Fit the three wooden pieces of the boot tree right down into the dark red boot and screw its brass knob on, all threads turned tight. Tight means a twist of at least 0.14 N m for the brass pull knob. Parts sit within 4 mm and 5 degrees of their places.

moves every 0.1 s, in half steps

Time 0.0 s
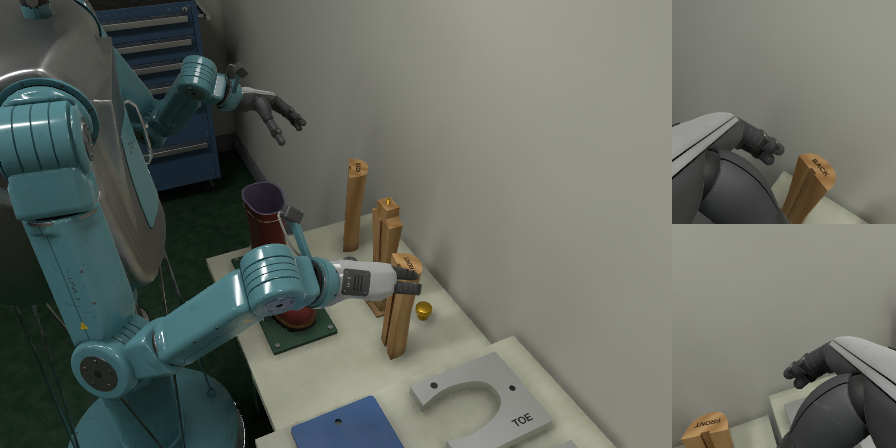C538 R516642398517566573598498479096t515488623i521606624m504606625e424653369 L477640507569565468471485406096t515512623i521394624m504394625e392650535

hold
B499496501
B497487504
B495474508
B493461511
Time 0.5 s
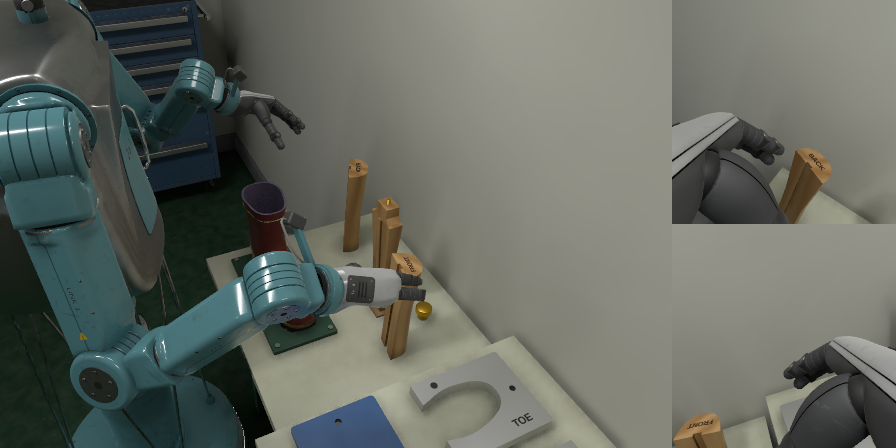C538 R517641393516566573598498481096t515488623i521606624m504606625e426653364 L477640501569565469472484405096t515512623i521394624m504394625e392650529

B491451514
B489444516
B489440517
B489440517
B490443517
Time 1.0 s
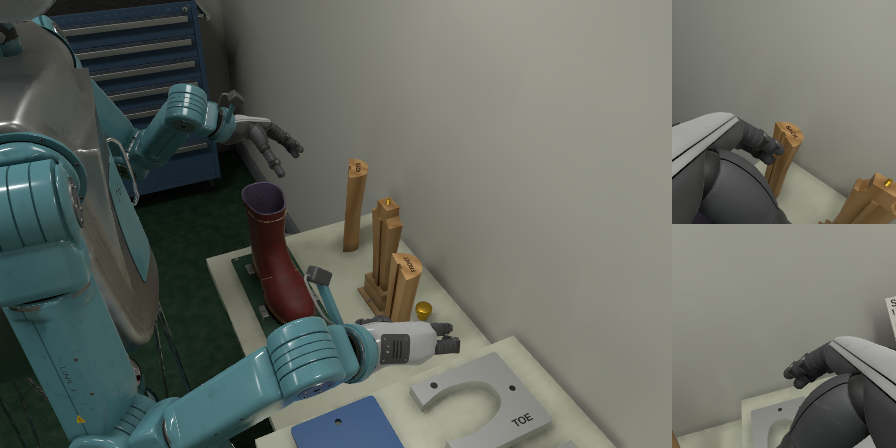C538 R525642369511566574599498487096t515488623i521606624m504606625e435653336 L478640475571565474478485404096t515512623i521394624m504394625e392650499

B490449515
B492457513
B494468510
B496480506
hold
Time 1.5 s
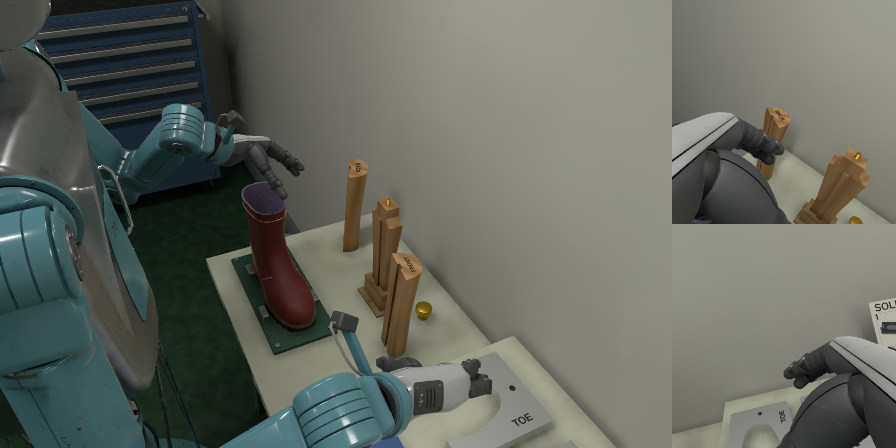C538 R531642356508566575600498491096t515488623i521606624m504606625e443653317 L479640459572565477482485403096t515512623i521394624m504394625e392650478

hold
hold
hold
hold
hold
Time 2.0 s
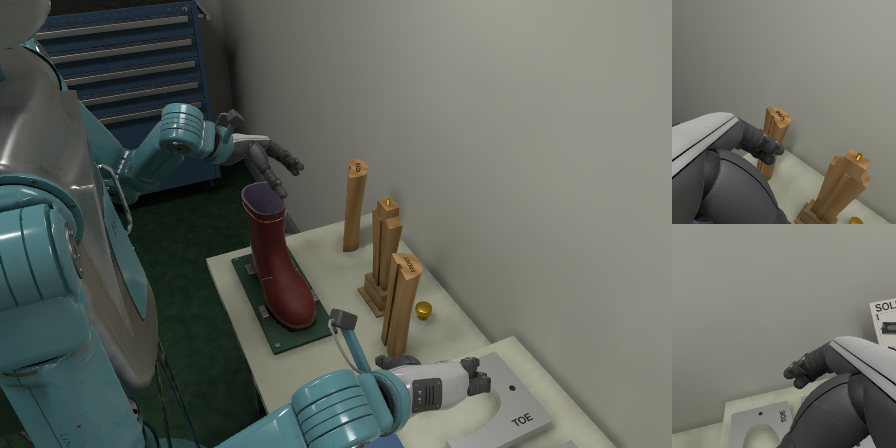C538 R530642356509566575600498490096t515488623i521606624m504606625e443653317 L479640460572565476482485403096t515512623i521394624m504394625e392650478

hold
L502500494502504501500t500497501i500503501m500503500
L505500484505508503500t500492501i500508501m500509500
L513502473510512507500t500488501i500511501m500512500
L521506464516518508500t500488500i500512500m500512500
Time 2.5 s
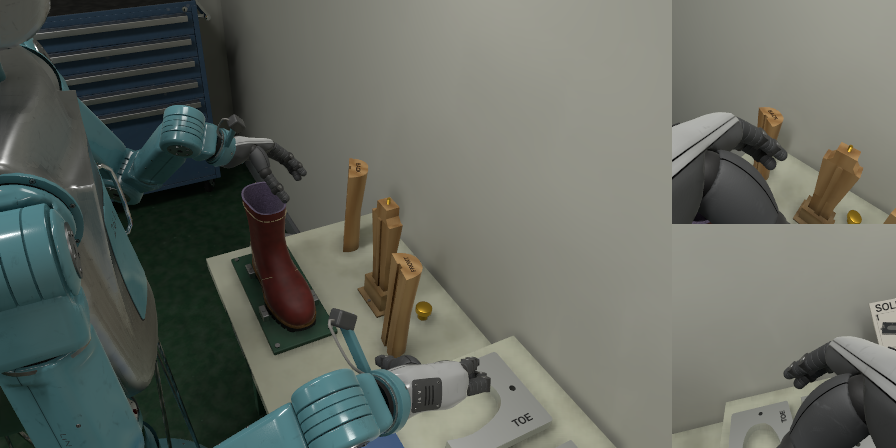C538 R530641356509566575600498490096t515488623i521606624m504606625e443653317 L481640456568569475476489404083t515502625i521404626m504404625e394650477

L531508460519524510500t500496500i500502500m500501500
L536510459520528513500t500486501i500508501m500504500
L545512465522528514500t500497500i500501500m500501500e547480505
L550516471523528513500t500489500i500507500m500505500e548476507
L556518477523528513500t500504499i500498499m500502500
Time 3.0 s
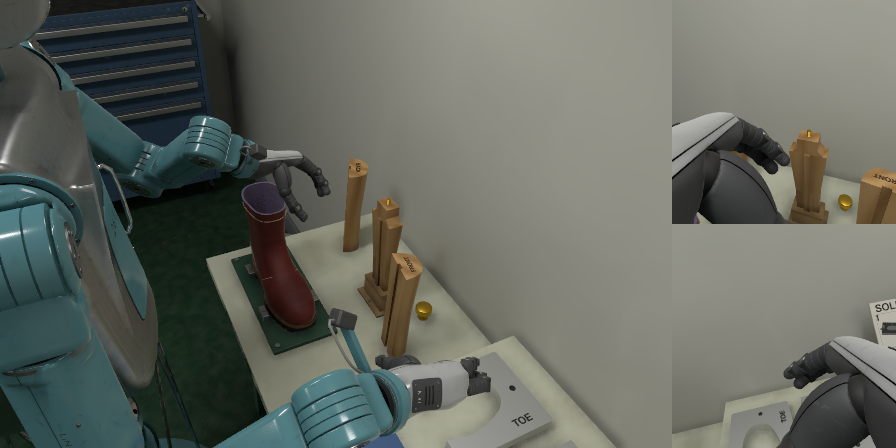C538 R530642356509566575600498490096t515488623i521606624m504606625e443653317 L491644447554581475454504412065t515491625i521412626m504409625e406646477

L560520482520528513500i500499500
L562520486520528513500
L562520486521530512500t500503500
L564522487521528512500
L564522487521528512500
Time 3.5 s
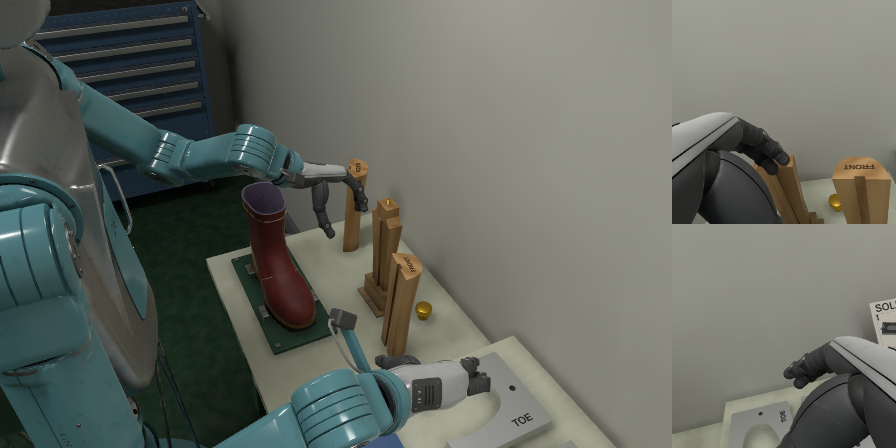C538 R530641357509566575600498490096t515488623i521606624m504606625e443653317 L507650443538591481432513428072t515497624i521410626m504410625e418639477

L562522486523528513500
L562520486521528512500e548462493
L562522486521528512500
L564522487521528512500
L565522485520528513500
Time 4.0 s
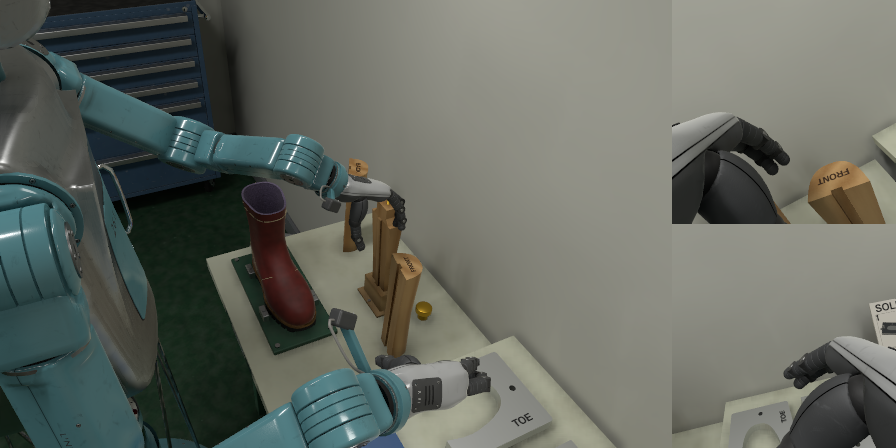C538 R530642357509566575600498490096t515488623i521606624m504606625e443653317 L523656440523597492415516451072t515497624i521410626m504410625e430630474

L563522484520528513500
L558522485519526510500
L550520485518524509500e540456469
L535514490513516506500e533460479
L522506495508510503500e520472487
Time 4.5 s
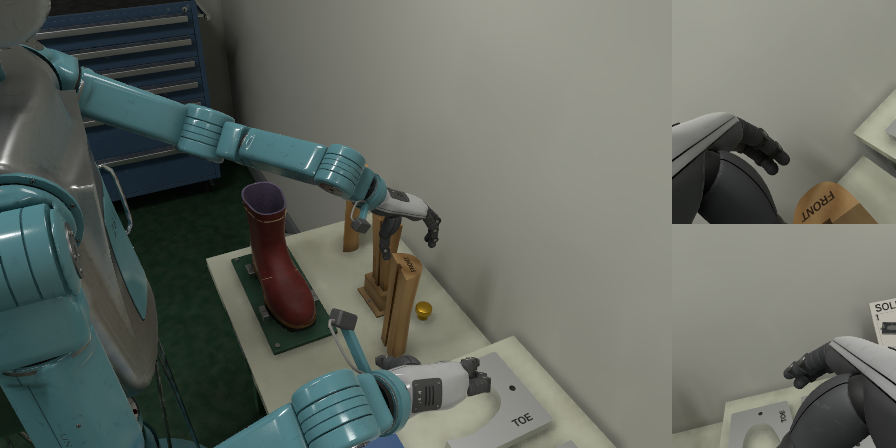C538 R530642356509566575600498490096t515488623i521606624m504606625e443653317 L535661437514599503406514470072t515497624i521410626m504410625e441619465

L510504499e509488494
L503500499500502500500e504496498
hold
L500500500
hold
L500506500
L500514500
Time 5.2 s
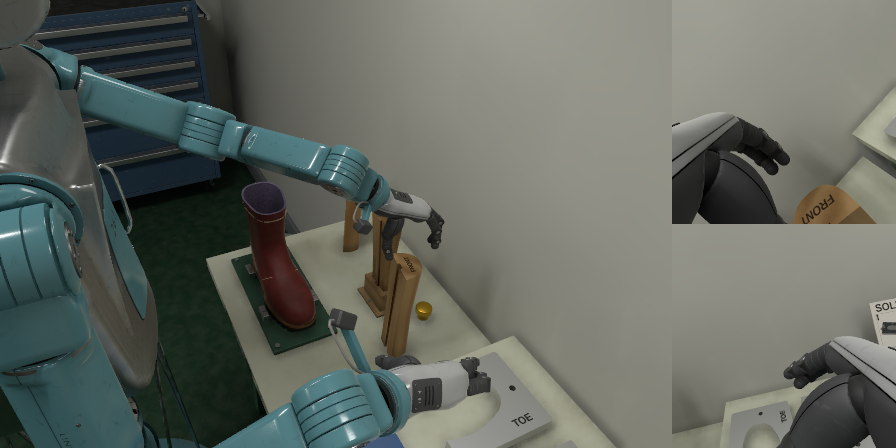C538 R530642356508566575600498490096t515488623i521606624m504606625e443653317 L536661437514599504405514472072t515497624i521410626m504410625e442617465

L502528501t500495500i500503500m500505500e503498499
L502542501e506496499
L503548502t500495500m500505500e505496496
L500546500t500495500i500503500m500505500e503496495
L500538500t500496500m500505500e503496492
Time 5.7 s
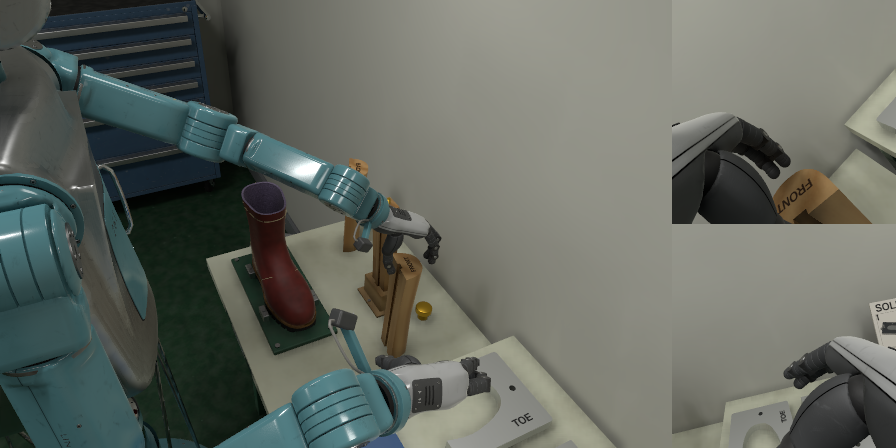C538 R530642356509566575600498490096t515488623i521606624m504606625e443653317 L537672437514599504405514472062t515491624i521413626m504415625e443617464

L500530500t500496500i500503500m500505500e503498492
L500520500t500496500i500503500m500505500
Lt500496500i500503500m500505500
L500502500t500496500i500504500m500505500
Lt500496500i500504500m500505500
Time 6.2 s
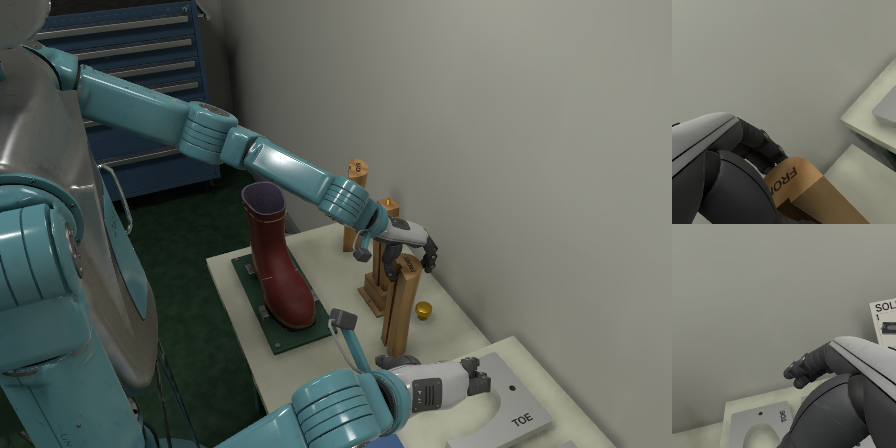C538 R530642356508566575600498490096t515488623i521606624m504606625e443653317 L537676437514599504405514472050t515485624i521418626m504423625e443617463

Lt500496500i500504500m500505500
Lt500496500i500505500m500505500
Lt500496500i500506500m500505500
Lt500496500i500506500m500505500
Lt500496500i500506500m500501500
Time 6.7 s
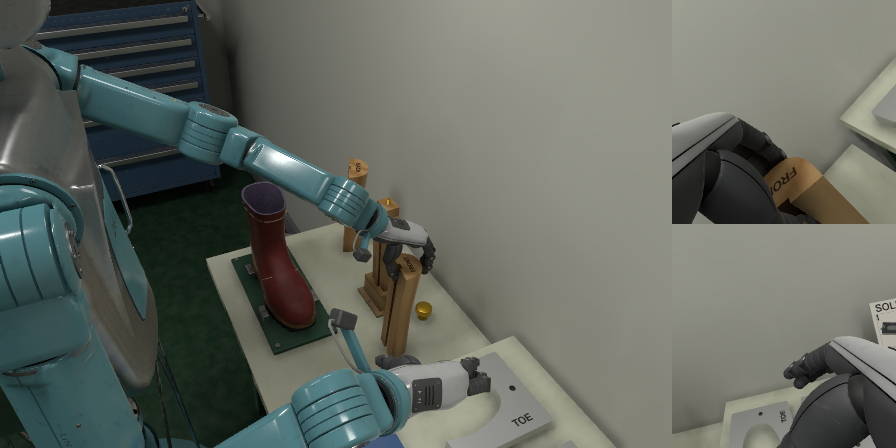C538 R530641356509566575600498490096t515488623i521606624m504606625e443653317 L537676437514599504405514472038t515481625i521426626m504430626e443617463

Lt500501500i500507500
Li500507500
Lt500497499i500503499m500502499
Lt501484497i500507497m500505498
Lt502474494i500512496m500508497
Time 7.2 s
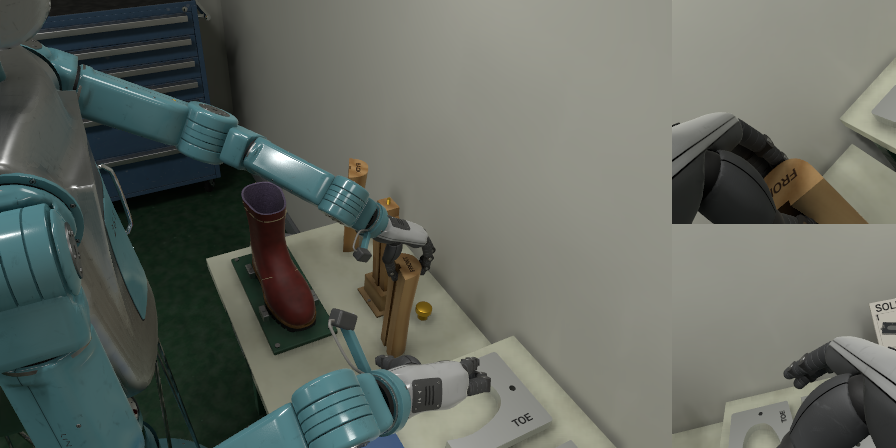C538 R530642356509566575600498490096t515488623i521606624m504606625e443653317 L537676437514599504405514472035t515480624i521431625m504431625e443617463

Lt503471492i499516495m500509497
L501490498t503473492i499517495
L501480498500502500500t503474493m500510497e505486511
L502460501500506500500e508470524
L499442502500510500500e506466535
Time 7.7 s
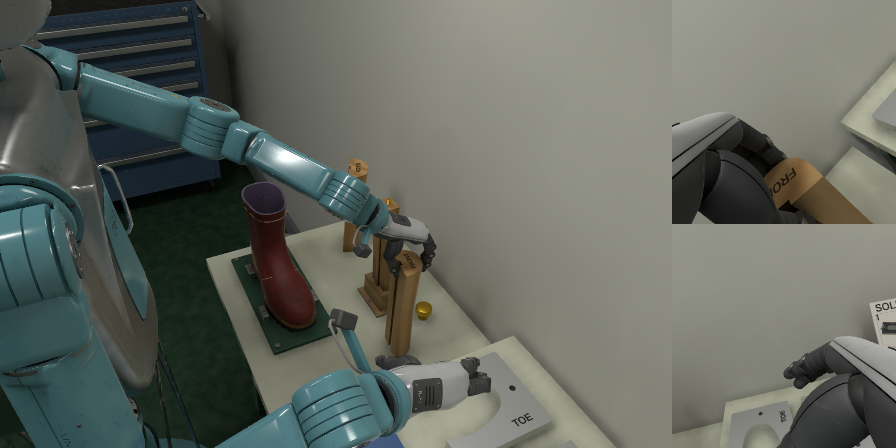C538 R530642356508566575600498490096t515488623i521606624m504606625e443653317 L537673437513599503404514474033t516479624i521431625m504432625e444614465

L499420502500516500500e505462544
L500402500500524500500e503456547
L500390500500528500500e503448547
L500384500500530500500e501442542
L499386502500530500500e505442532
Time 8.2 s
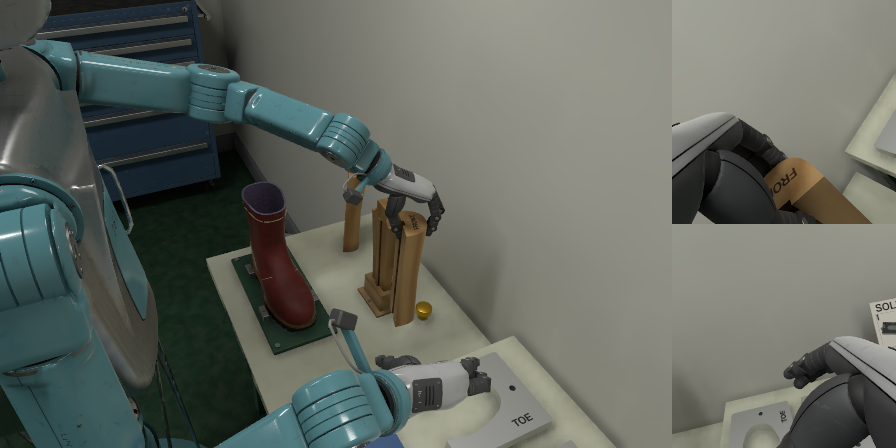C538 R530642357508566575600498491096t515488623i521606624m504606625e443653317 L537648437514599501401514494033t516479624i521431625m504432625e444602476

L502384501500530500500e502442526
L500386500499530502500t501473492m501508497e502442518
L500386500499530502500e502442511
L492388504500532500500e498446513
L482392512500534500500e492452519
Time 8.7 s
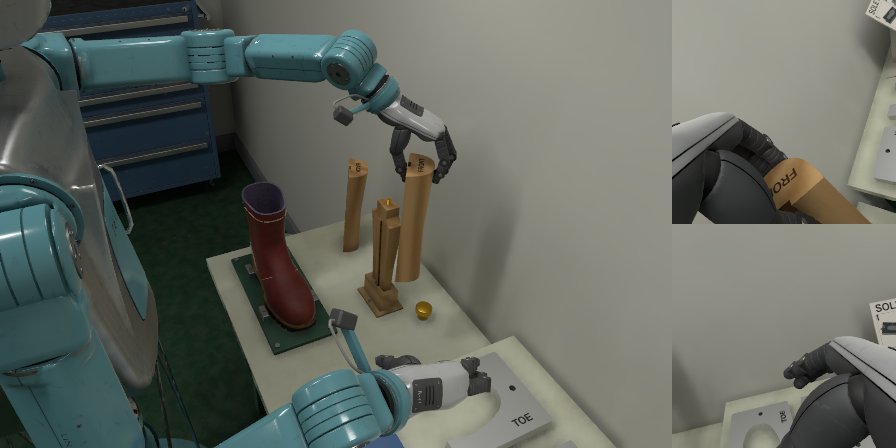C538 R530641356509566575600498490096t515488623i521606624m504606625e443653317 L536618437514599497403514522033t516479624i521431625m504431625e445587481

L461412527500536500500e483466537
L439436539500538500500e469492554
L421466551500536500500
L411490556500534500500
L406506560501532503500
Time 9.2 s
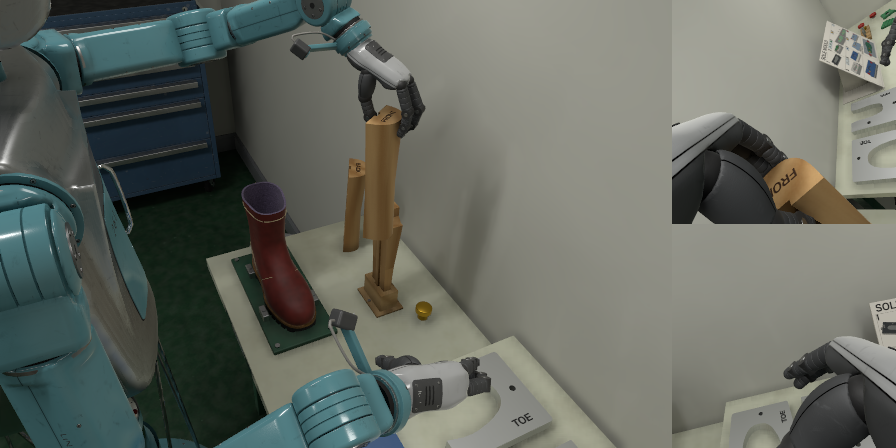C538 R530642357508566575600498491096t515488623i521606624m504606625e443653317 L520604448513599493416515551033t515479624i521431625m504431625e435586496

L403510561501530503500
L404512559501530503500
L404512559499530502500
L404512559499530502500
L403512561501530503500e420510545
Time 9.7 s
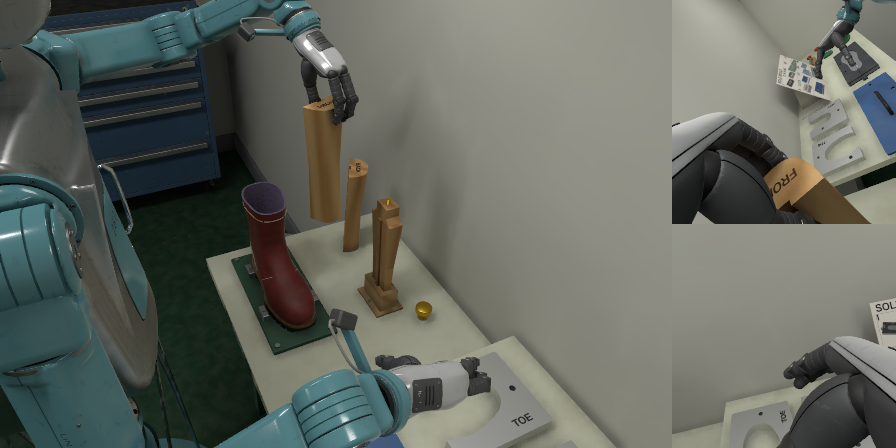C538 R530642357508566575600498491096t515488623i521606624m504606625e443653317 L495606463511599489433515572033t515479624i521431625m504431625e416593512

L403512561501530503500
L404512559501530503500
L412512554501528503500
L420512548501526503500
L441508535501518503500
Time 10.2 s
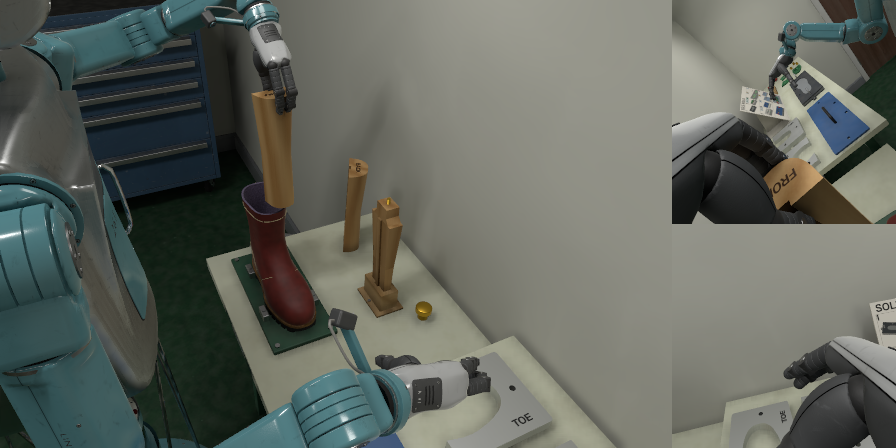C538 R530641357508566575600498491096t515488623i521606624m504606625e443653317 L472609478508599488454515587033t515479624i521431625m504431625e397595520

L461506522501512503500
L481504511
hold
hold
L500510500503502502500
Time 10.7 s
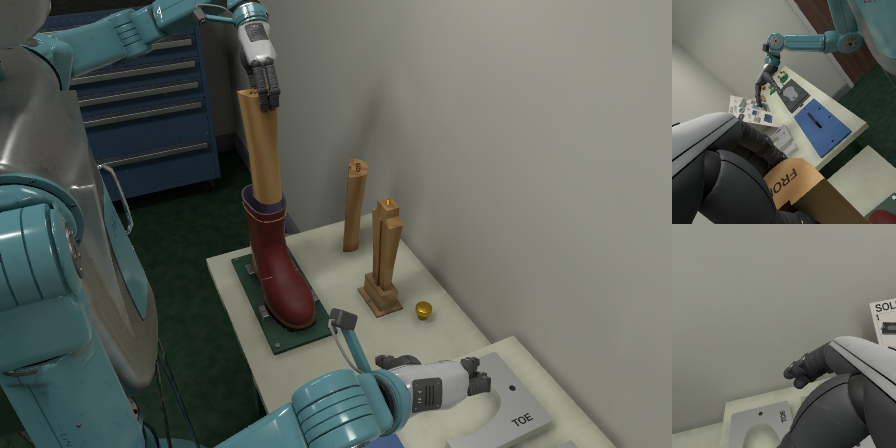C538 R530642357509566575600498490096t515488623i521606624m504606625e443653317 L467610481506599487458514590033t515479624i521431625m504431625e393595521

L498524499506504502500
L499544497506504502500
L501562498
L500578500502500501500
L499588502
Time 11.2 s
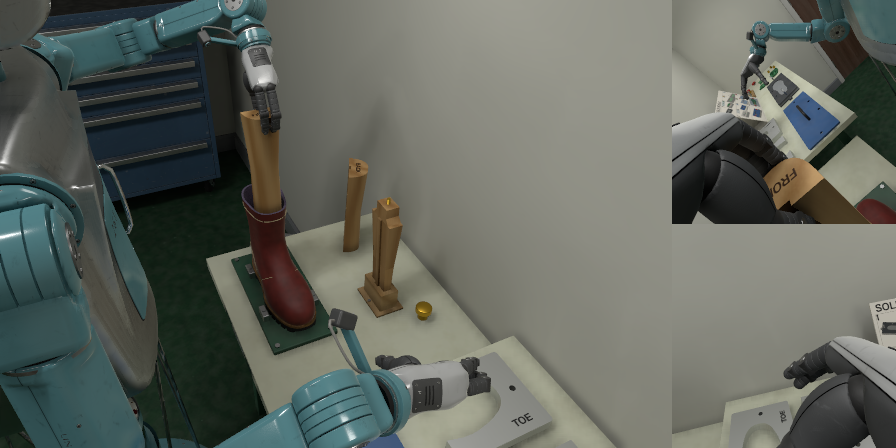C538 R530642357508566575600498490096t515488623i521606624m504606625e443653317 L467623481505599491460510591033t515479624i521431625m504431625e392600520

L498588499e481526497
L498586499e486524496
L500580500e490524493
L500576500e493526493
L501572498e496526492
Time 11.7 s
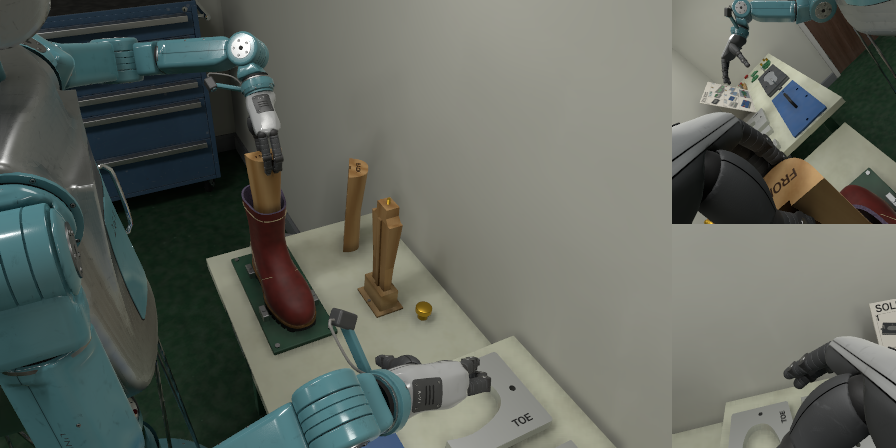C538 R530641357509566575600498490096t515488623i521606624m504606625e443653317 L466644481505599491460510591033t515479624i521431625m504431625e388607519

L499572497e497526491
L501568498e499524490
L501562498e501522491
L501548498
L498536499
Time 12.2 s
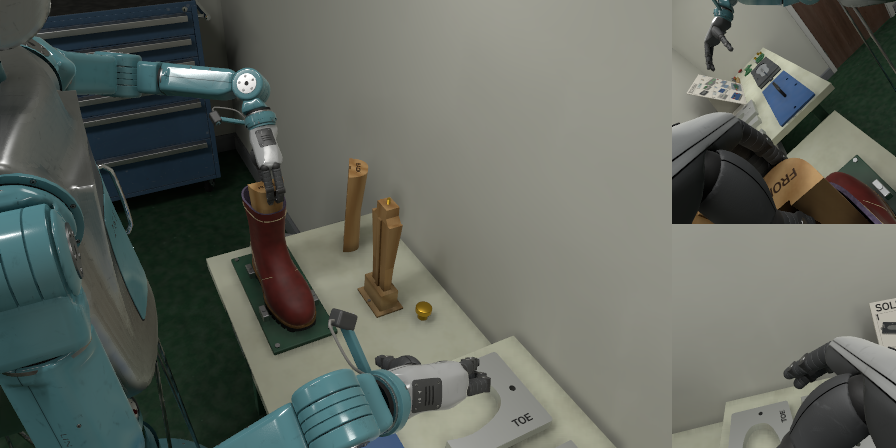C538 R530642357508566575600498490096t515488623i521606624m504606625e443654317 L467663480505599491460510591033t515479624i521431625m504431625e388613516

L500528500
L498522499
L500510500
L500504500
hold
hold
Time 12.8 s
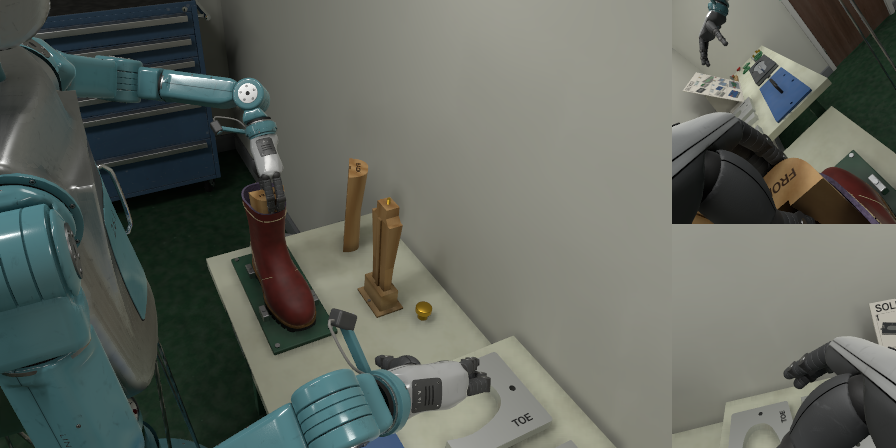C538 R530641356509566575600498490096t515488623i521606624m504606625e443653317 L467667480505599491460510591033t515479624i521431625m504431625e388615515

R500496500 Lt501486497i500508498m500504499
R500488500 Lt500501500i500501500m500501500
R500478500 L498494499i500499500m500499500
R502472501 L498478499t500501500i500498500m500498500
R502474501 L500450500t500501500i500497500m500497500
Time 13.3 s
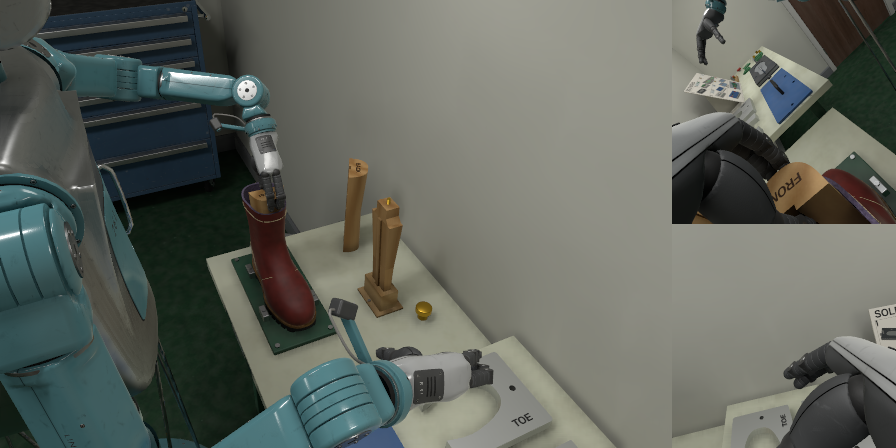C538 R530637357509566575600498490096t515488623i521606624m504606625e445653316 L466664480505599491460510591038t515482624i521429625m504430625e388614516

R500482500 L500428500t500502500i500497500m500497500
L500414500t500507500i500492500m500492500
L500410500t500507500i500491500m500490500
R500500500 L500412500t500505500i500492500
L500420500i500496500
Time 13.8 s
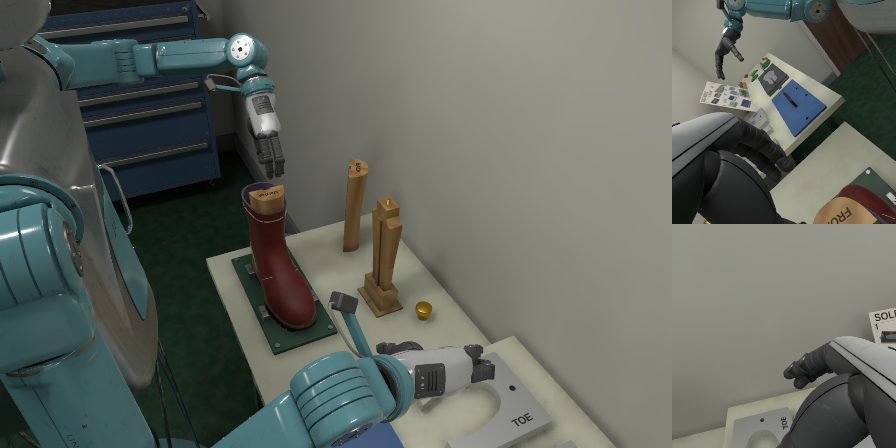C538 R530635357509566575600498490096t515488623i521606624m504606625e447652316 L467642480505599491460510591055t515489625i521419625m504419625e388607519

L500440500e507474507
L500462500
L500482500t500499500
hold
hold
hold
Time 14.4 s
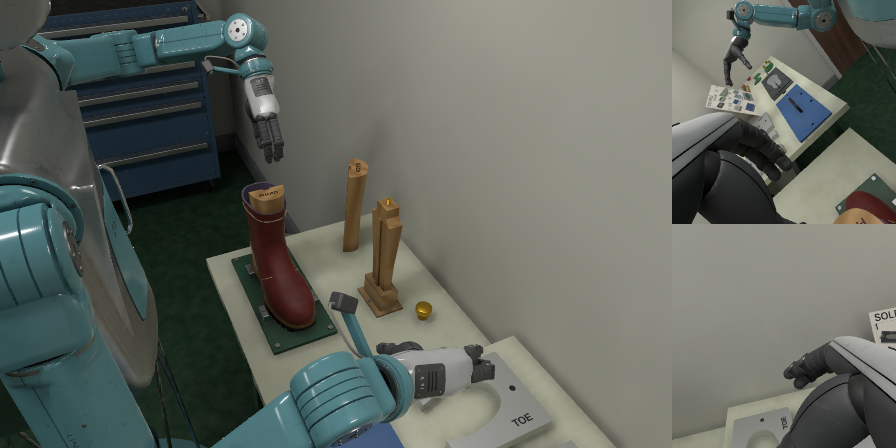C538 R530635357508566575600498490096t515488623i521606624m504606625e447652316 L467635480505599491460510591055t515488624i521419625m504418625e389603520

B501502504
B504506515
B507512531
B511518546
B513522557
